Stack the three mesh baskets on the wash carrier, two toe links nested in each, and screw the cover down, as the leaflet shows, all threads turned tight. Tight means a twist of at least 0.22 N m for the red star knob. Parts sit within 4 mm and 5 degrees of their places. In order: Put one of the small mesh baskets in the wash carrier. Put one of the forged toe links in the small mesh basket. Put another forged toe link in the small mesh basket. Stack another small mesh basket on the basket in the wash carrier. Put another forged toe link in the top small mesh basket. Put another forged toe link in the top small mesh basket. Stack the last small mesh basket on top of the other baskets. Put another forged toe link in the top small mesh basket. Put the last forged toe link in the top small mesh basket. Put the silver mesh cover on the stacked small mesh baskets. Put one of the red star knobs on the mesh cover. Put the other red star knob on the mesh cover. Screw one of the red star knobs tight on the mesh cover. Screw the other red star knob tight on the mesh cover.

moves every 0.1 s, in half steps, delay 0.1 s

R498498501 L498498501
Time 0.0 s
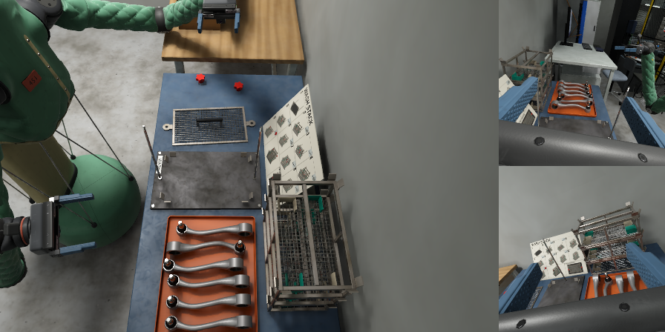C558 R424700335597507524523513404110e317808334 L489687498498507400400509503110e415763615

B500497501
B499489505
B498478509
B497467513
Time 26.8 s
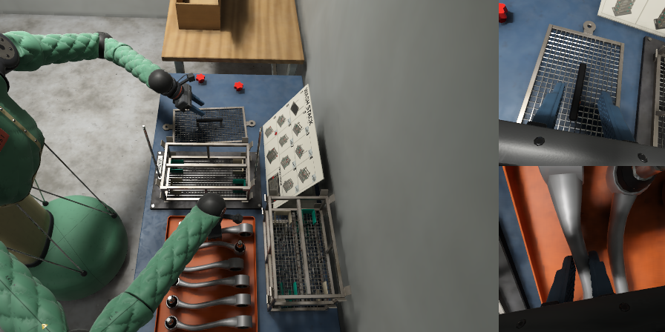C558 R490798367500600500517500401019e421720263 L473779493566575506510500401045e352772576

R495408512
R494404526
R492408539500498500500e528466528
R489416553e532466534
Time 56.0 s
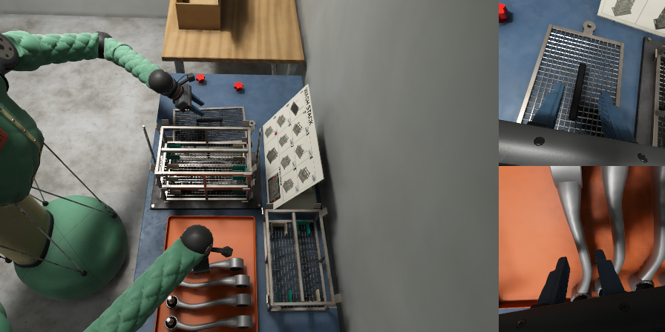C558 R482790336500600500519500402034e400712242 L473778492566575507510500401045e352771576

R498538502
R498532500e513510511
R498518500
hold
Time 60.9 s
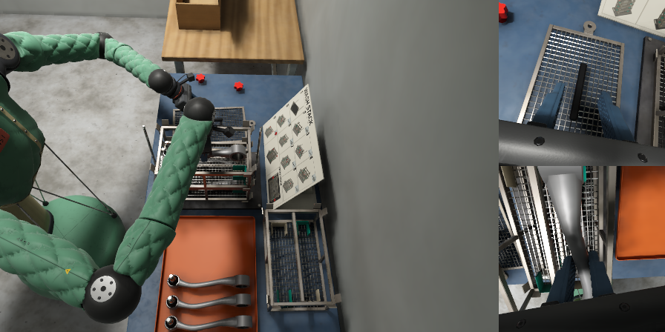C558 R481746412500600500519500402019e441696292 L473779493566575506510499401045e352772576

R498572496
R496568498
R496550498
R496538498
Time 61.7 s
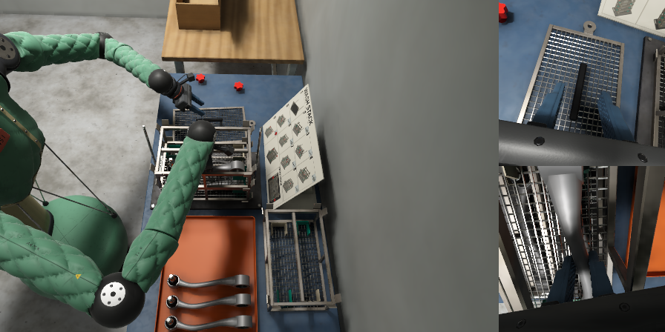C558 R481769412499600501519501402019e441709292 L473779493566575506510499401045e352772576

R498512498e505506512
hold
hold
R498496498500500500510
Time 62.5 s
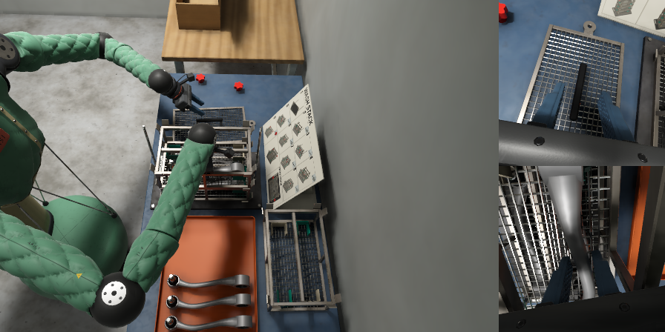C558 R481772412499600500519501402027e441709292 L473778493566575506510499401045e352772576

R498472498
R498446498
R498418498
R498402494500500500506
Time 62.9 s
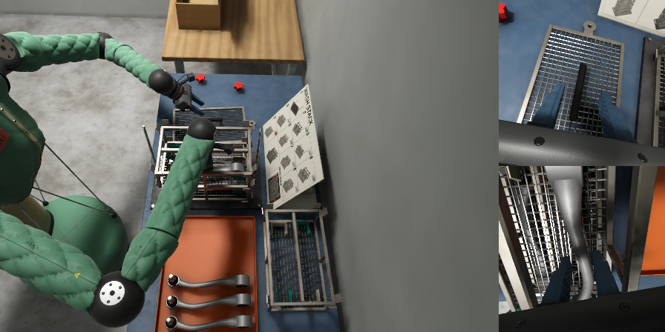C558 R481764412499600500519501402027e441707292 L473779493566575506510499401045e352772576

R499398480
R500412460
R502450430
R504490402e462496432
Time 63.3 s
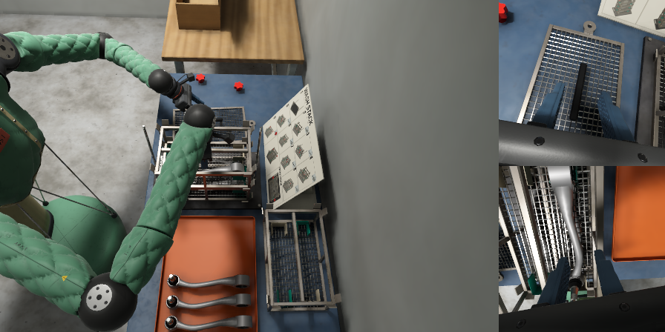C558 R481745406499600500519501402033e440698288 L473779493566574506510499401045e352772576

R505514389500502500500
R505520393
R504526396
R504528396
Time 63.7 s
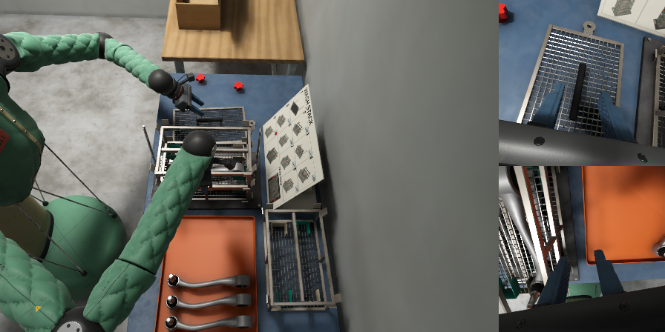C558 R483748383499600501518501402033e430698271 L473778493566574506510499401045e352772576

R504530398
R505532393e448514443
R506532395e449510447
R504530396
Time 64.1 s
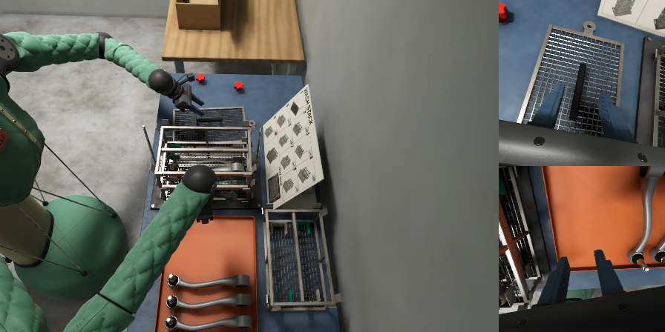C558 R485756358499600500518501402033e414702253 L473778493566575506510499401045e352772576

R504530398
R506530397
R506530399
R504530398500502498500
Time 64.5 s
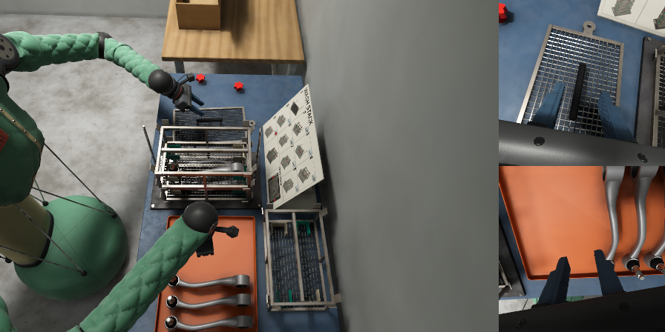C558 R486764335499600501518501402033e401705242 L473778492566575506510500401045e352772576

R504530398e452506467
R504532396e458502471 Le508506496
R506530397
R506530399
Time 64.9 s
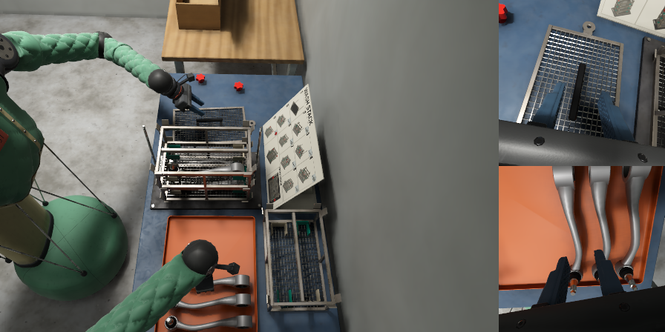C558 R487770315500600501517501402033e391705235 L472779492566574507510500401045e352771576

R504526402
R502526410
R502518432498502500500
R501512452
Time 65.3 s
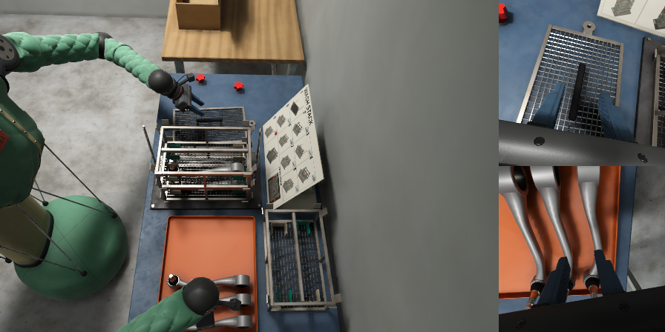C558 R489777295500600501517501402033e382706230 L473778492566574507510500401045e352772576

R501504476
R500500494
hold
R498496502
hold
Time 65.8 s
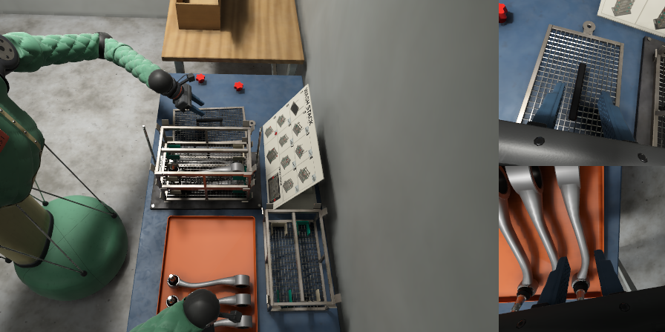C558 R489778290500600500517500401033e379707229 L473778492566575507510500401045e352772576

hold
R498494504
R498494506
hold
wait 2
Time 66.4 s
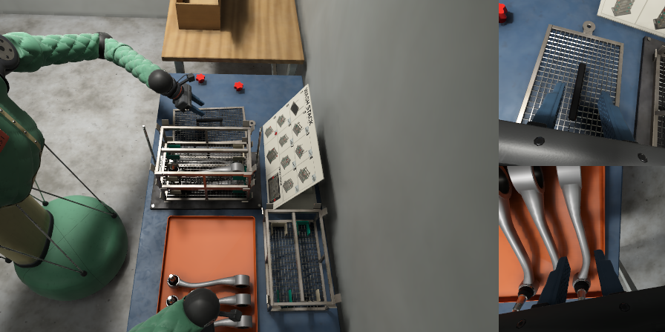C558 R489778291500600500517500401033e380707229 L473778492566575507510500401045e352772576

R496520500
R498546500e517508509
R498562500500498500500
R500562500500498498500
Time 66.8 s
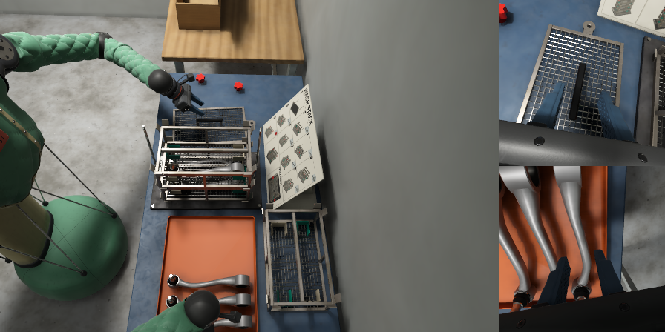C558 R489787291500600500517500402033e381708229 L473778492566574507510500401045e352772576

R498554500
R496542502
R498536502
R498532502
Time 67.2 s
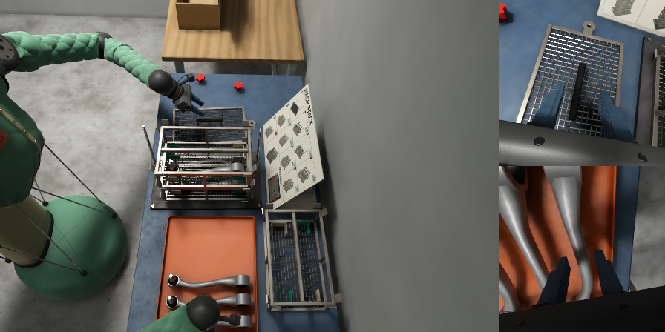C558 R489797291500600500517500402033e381711230 L473778492566575507510500401045e352772576

R498518502
hold
hold
R498496500500500500467
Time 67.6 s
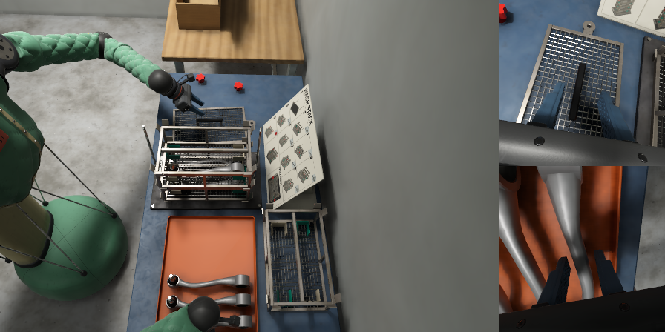C558 R489801291500600500518500402033e382712230 L473778492566575507510500401045e352772576

hold
R498496502
hold
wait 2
R498472502
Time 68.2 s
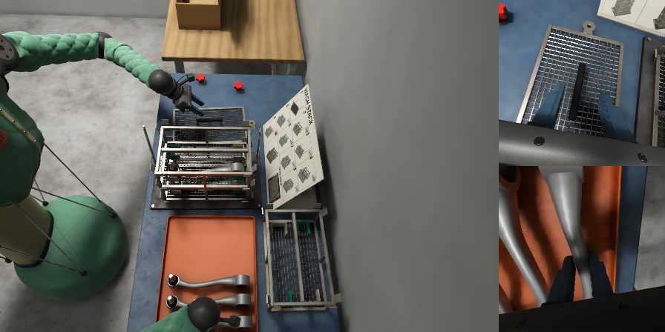C558 R489801291500600500517500402019e382713230 L473778492566575507510500401045e352772576

R498444502
R498414502
R498396506500498500500e504476500
R497392518500490500500e508472502
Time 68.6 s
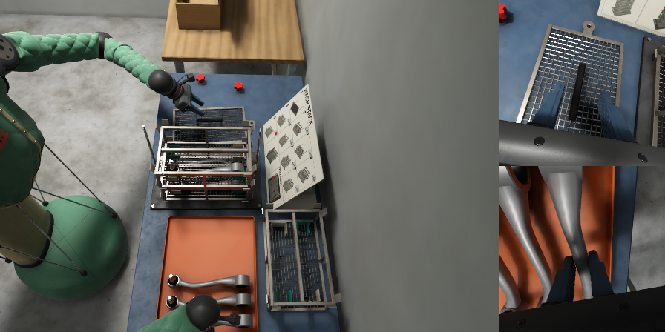C558 R489792291500600500518500402019e381710229 L473778492566575507510500401045e352772576

R496400536500478500500e521474509
R496416560500462500500e535484518
R495432582500450500500
R494446593500442500500
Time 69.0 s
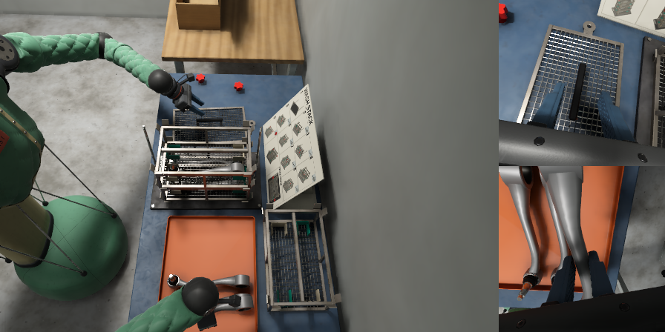C558 R488770300500600500538500408019e384704231 L473778492566574507510500401045e352772576

R494448599500438500500
R494450597500440500500
R492452597500440500500e560486538
R492452599500440500500
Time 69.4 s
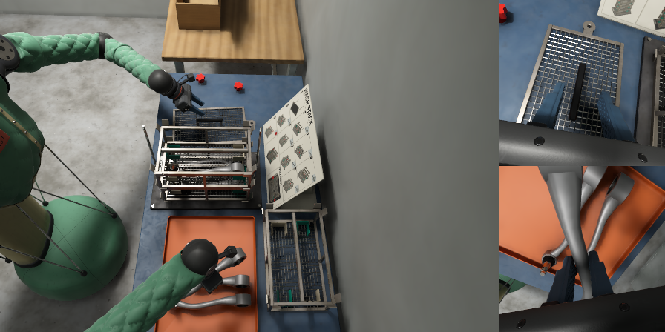C558 R488761318500600500572500430019e392703235 L473778492566575507510500401045e352772576

R492450597500440500500
R492452597500440500500
R492450599500440500500
R492450599500440500500
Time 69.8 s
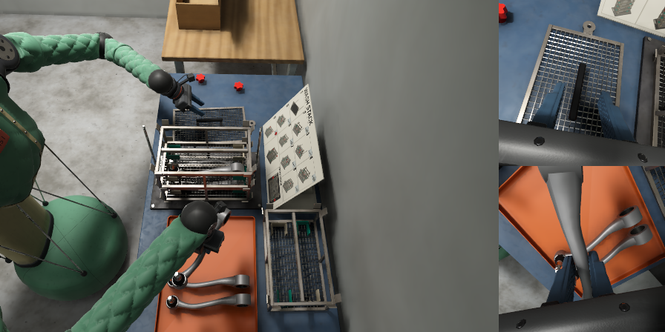C558 R486752339500600500595500470019e403700243 L473778492566575507510500401045e352772576

R492450599500438502500e568484562
R490450599500438502500e566482564
R492452597502440500500e560482562
R492464597500440500500e560490566
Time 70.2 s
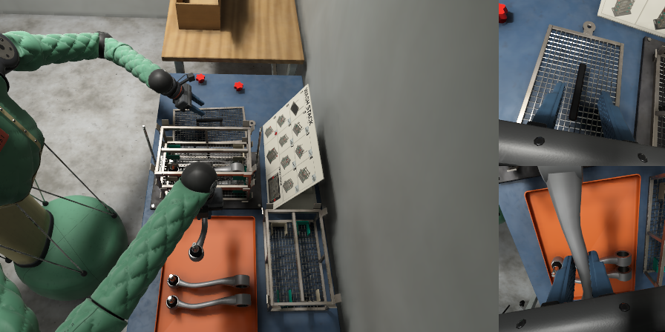C558 R485742361500600500599501516019e416696255 L473778492566575507510500401045e352771576

R492472601500440500500e563492574
R492482603500442500500e561498576
R490492605500440500500e559502581
R491494607500438500500e560504588
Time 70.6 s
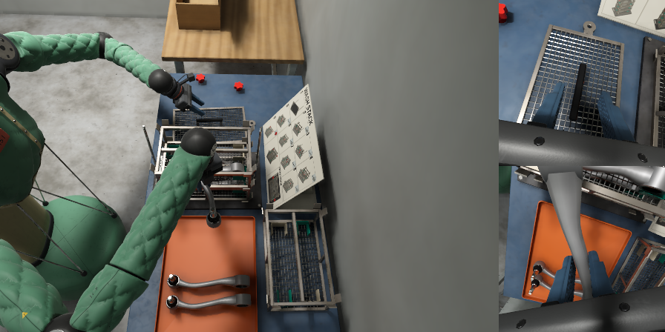C558 R483737382500600500581500558019e428693269 L473779493566575506510500401045e352772576

R492496605500440500500e556504591
R492494605500440500500e552504591
R490496603500440500500e548504593
R490494605502438500500e544506593
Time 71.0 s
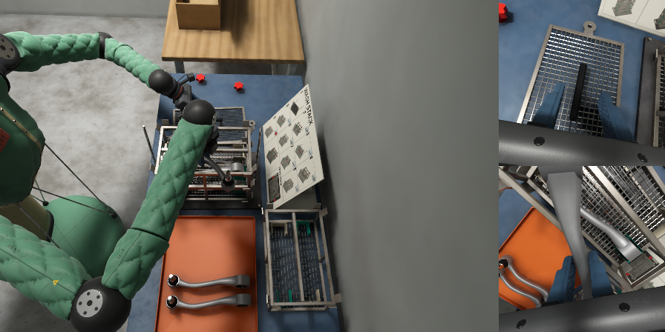C558 R482737405500600499547501588019e439693287 L473779493566575506510499401045e352772576

R492496601502440500500e540506596
R492498595500444500500e534504592 Le508508494
R493498585500450498500
R494506564500462498500
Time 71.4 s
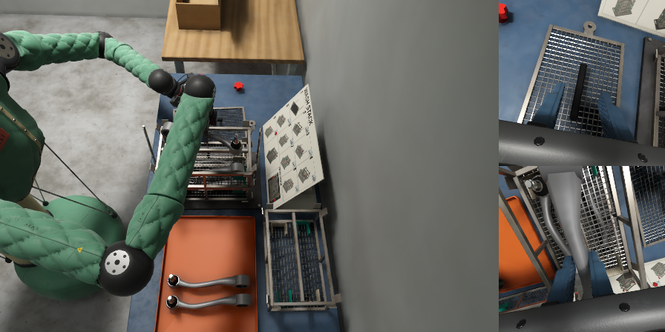C558 R480737428499600499502501600019e447693307 L473778493566574506510499401045e352772576

R494508540502476500500
R497506516502488500500
R498498502
hold
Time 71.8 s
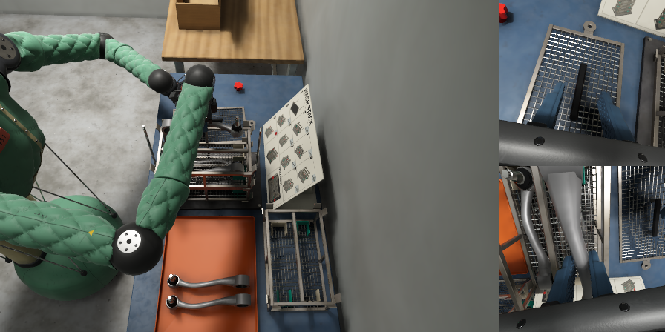C558 R480740438500600500481500598019e450694316 L473779493566575506510499401045e352772576

hold
hold
hold
R498496496
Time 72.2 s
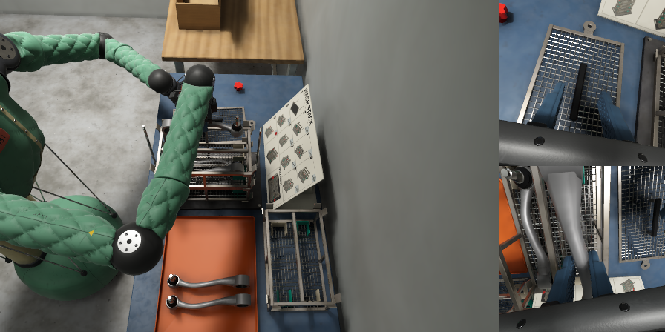C558 R480739439500600500481500598019e450694316 L473778493566575506510499401045e352772576

R498496494
hold
hold
hold
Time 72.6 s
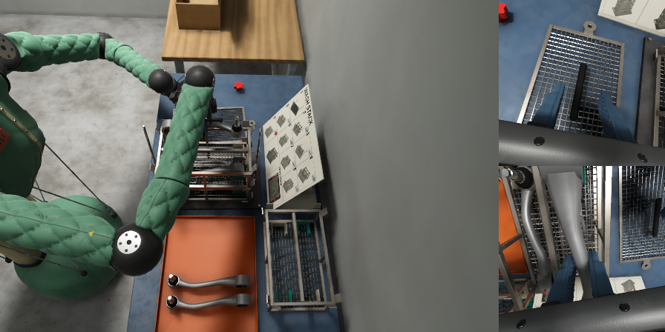C558 R480740438500600500481500598019e450694316 L473779493566575506510499401045e352772576

R500516498
R502540496
R500560496
R500566498500502498500
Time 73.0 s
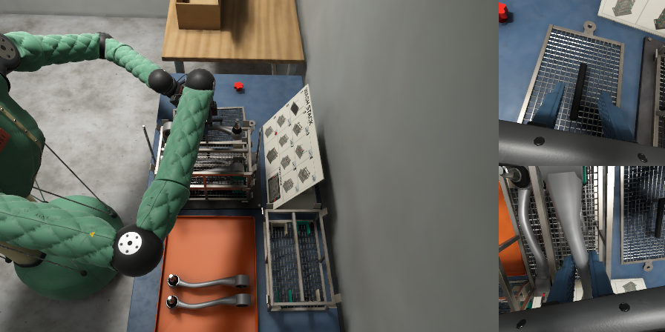C558 R480745438500600500481500598019e450697315 L472778493566574506510499401045e352772576

R498572498
R498566498
R498552498
R498538496
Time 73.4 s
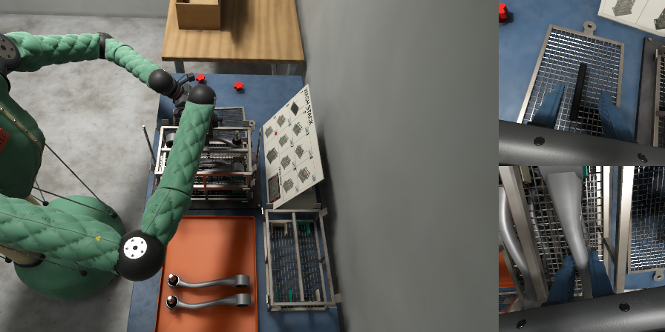C558 R480760438500600499482501598019e450705315 L473779493566575506510499401045e352772576

R496528498
R498524498
R498522498
R498518498
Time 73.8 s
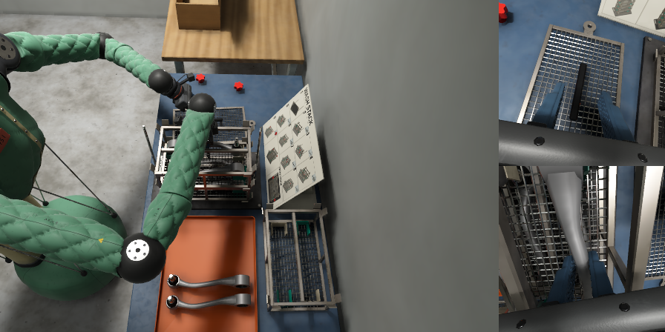C558 R480769438500600499482501598019e450710315 L473778493566575506510499401045e352772576

R498510498
hold
hold
R498498498500500500510
R498498498500500500508
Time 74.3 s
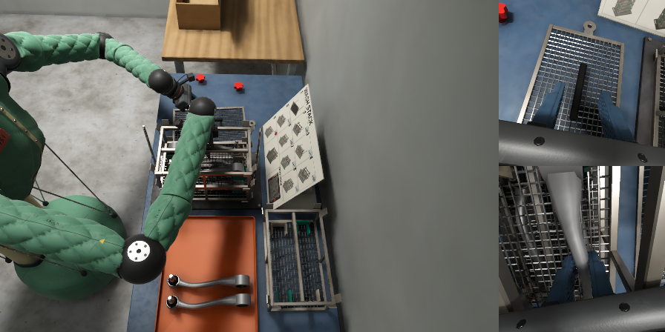C558 R480772438500600499482501598019e449711315 L473778493566575506510499401045e352772576

hold
hold
R498492498
R498470498
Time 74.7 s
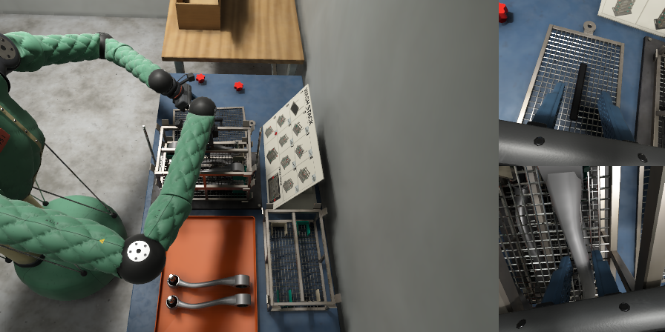C558 R480772438500600499482501598027e449711315 L473779493566575506510499401045e352772576

R498444498
R498418498
R500402496500500500518
R507396484500506504500e502450500
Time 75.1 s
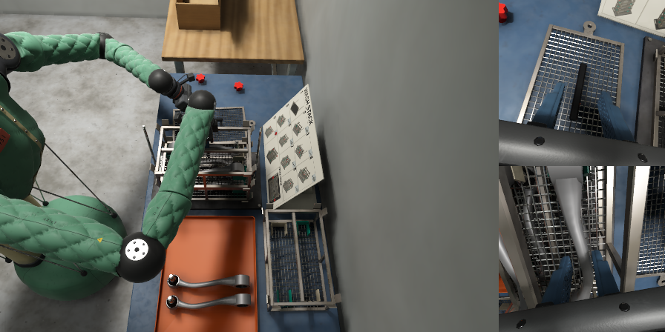C558 R480759438501600500482501598027e450703315 L473778493566575506510499401045e352772576

R520404469500514508500
R539434444501524512500
R551466423503532516500
R559486412503538520500
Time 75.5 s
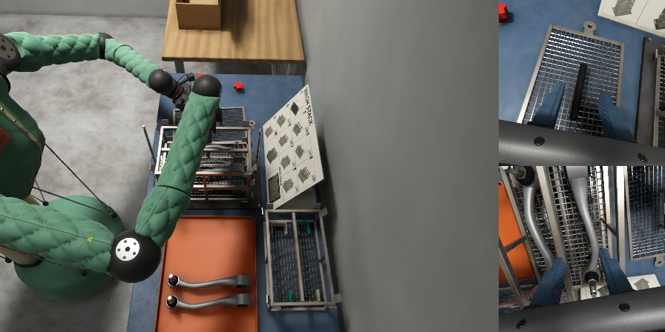C558 R485743432495600500492500600045e449697311 L472778493566574506510499401045e353772576

R559494412501538520500
R559496414501538518500
R561494414503540518500
R559496416505538518500
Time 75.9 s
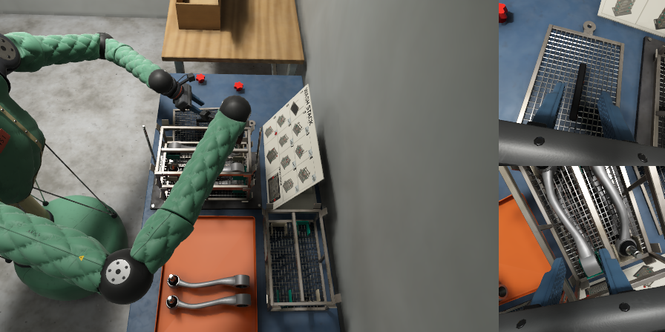C558 R498742413481598505521499598045e445699301 L473779493566575506510499401045e352772576

R559496416505538518500e491512479
R561498414507538518500e493510482
R563500414509540515500
R561508418511540513500
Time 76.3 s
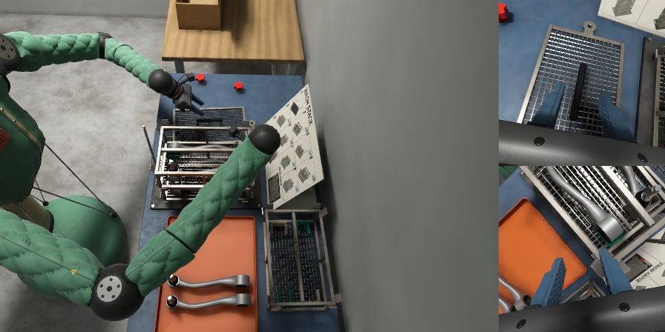C558 R512741395471594516548500588045e442701293 L473778493566575506510499401045e352772576

R561516418513540513500
R561526420517538511500
R561532424517538509500
R562536426516538507500
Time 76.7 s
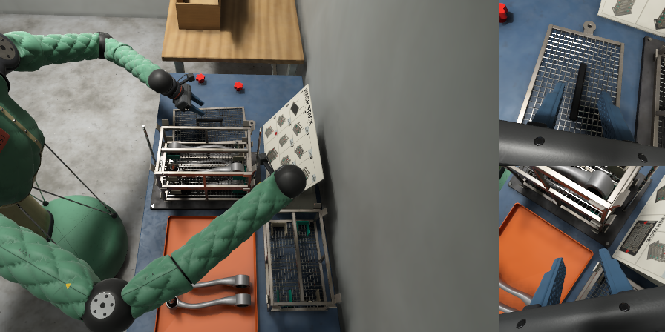C558 R526745378469589534572498570045e439707287 L473779493566575506510499401045e352772576

R560538426516538507500
R561538424518540507500
R562538426518540507500
R563536424518538507500
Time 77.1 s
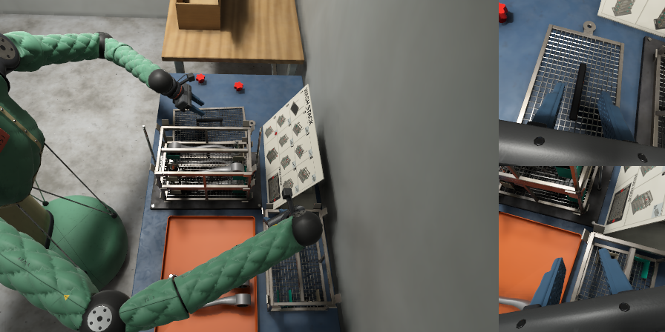C558 R542755360478580556591496542045e435716282 L473778493566575506510499401045e352772576

R562536428516538507500
R560536428516538507500
R554532435514534507500
R543524449512526505500
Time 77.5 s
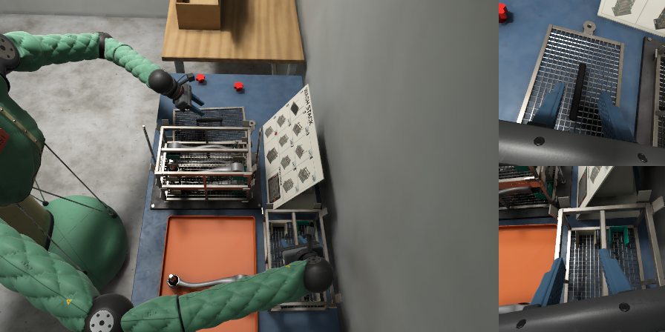C558 R554762346489572569598498518045e435721283 L473778493566575507510500401045e352772576

R530516466508520504500
R513506483
R502500496500504500500
hold
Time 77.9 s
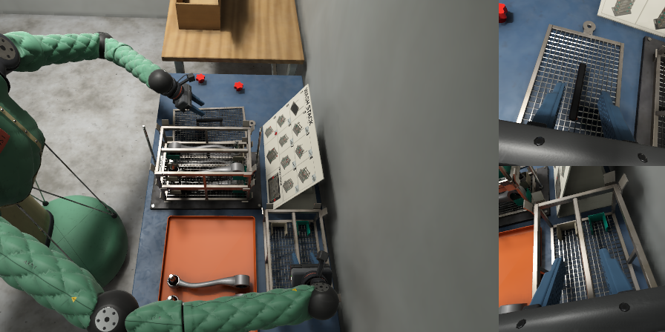C558 R561767337497567574600501504045e436723286 L473778492566575507510500401045e352772576

hold
R497514508
R495532516
R493548524
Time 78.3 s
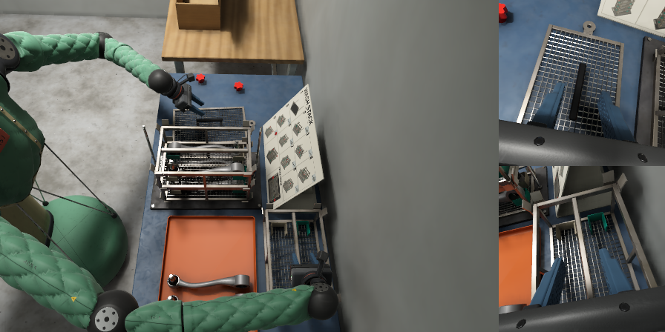C558 R561768338497567574600500503045e436724286 L473778492566574507510500401045e352772576

R496552526500500498500
R495548524e512522537
R495538518e514514535
R495528514
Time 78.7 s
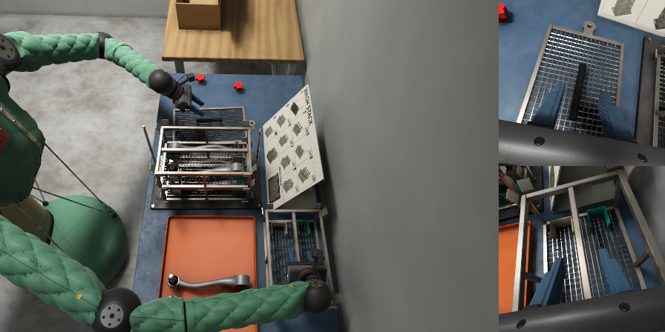C558 R561779343498567574600500503045e436729288 L473779492566575507510500401045e352772576

R495524512
R497512508
hold
R498496500
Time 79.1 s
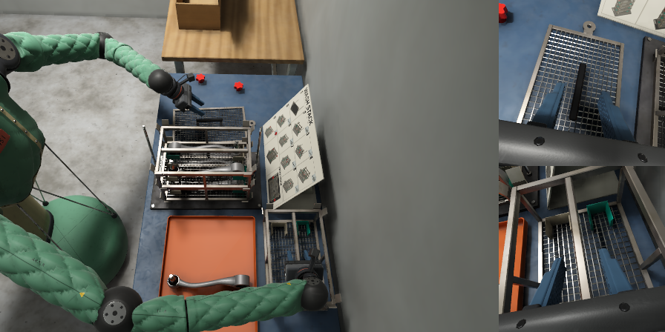C558 R561785346498567574600500503045e436731290 L473778493566575507510500401045e352772576

R498496500500500500460
R496496500500500500460
R496496500500500500460
R496496500500500500480
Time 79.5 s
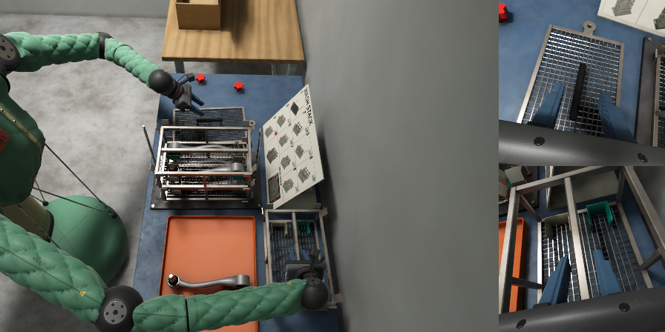C558 R561785346498567574600500503020e436731290 L473778493566575507510500401045e352772576

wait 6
R496496502
hold
hold
R496470502
R496442502
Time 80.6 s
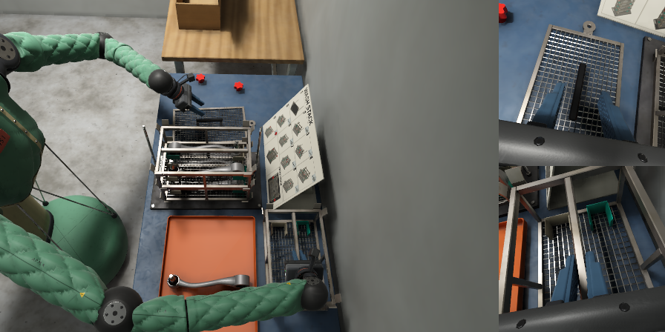C558 R561785346498567574600500503012e436731289 L473778492566575507510500401045e352772576

R496408500
R496386496502500498500
R496378496
R498378498
